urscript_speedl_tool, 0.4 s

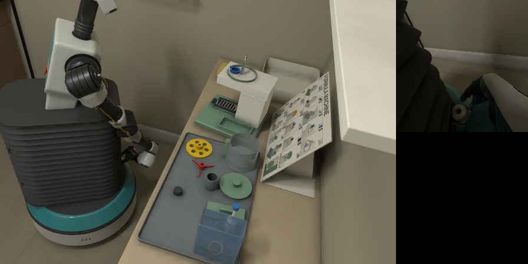R -284 1362 1236, -76 65 0, 0 0 100, 26, tips 15 18 124, 15 75 125, 6 44 75, -10 40 67, -21 39 59. Base. Camera 1633, 7 67 74, 99 -11 0

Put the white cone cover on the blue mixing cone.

speedl(in_tool([-0.003, 0.000, 0.000, 0.00, 0.00, 0.00]), a=5)
rq_move(206)
set_thumb([0.000, 0.014, 0.000])
set_index([0.000, -0.011, 0.000])
set_middle([-0.001, 0.000, -0.001])
set_ring([0.002, 0.000, 0.000])
set_little([-0.001, 0.002, 0.001])
set_base([0.000, 0.000, 0.000])
